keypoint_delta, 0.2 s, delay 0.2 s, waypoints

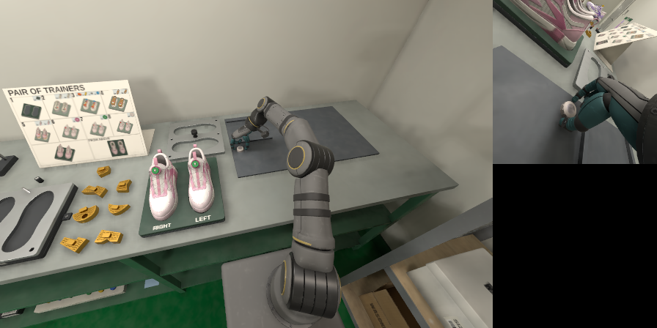R -28 546 588, 0 100 -1, -100 0 -1, 24, tips 13 14 105, 13 65 105, 6 37 62. Base. Head -12 48. Camera 1387, 0 74 67, 100 0 0

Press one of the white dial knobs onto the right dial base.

R499500499493500502511500502t500506500i500495500m500500500 B500500500
